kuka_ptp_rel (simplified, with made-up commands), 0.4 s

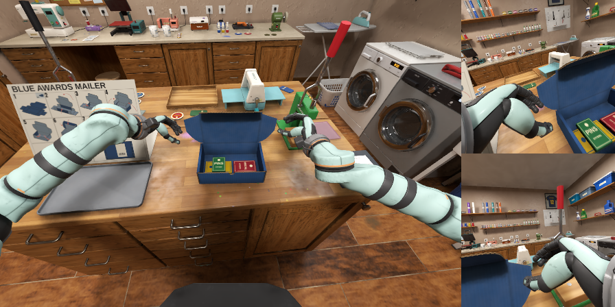R joints 41 59 -44 123 10 -64 148, 553 -164 204, 65 60 -46, 76 -53 38, 30, tips 13 18 105, 18 61 105, 3 61 105. L joints 44 56 -30 110 74 -69 85, 547 172 164, 10 -55 -83, -99 -9 -6, 30, tips 13 -18 105, 18 -61 105, 3 -61 105. Torso joints 291. Base. Head 0 42. Camera 116 0 540, 69 0 -73, 0 -100 0

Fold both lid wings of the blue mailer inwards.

R: PTP_REL {A1 3.44, A2 3.50, A3 -0.83, A4 -9.09, A5 10.28, A6 16.86, A7 0.14}
L: PTP_REL {A1 -5.77, A2 -3.69, A3 5.50, A4 -0.12, A5 -9.60, A6 7.34, A7 9.42}
L: GRIP(30.0)
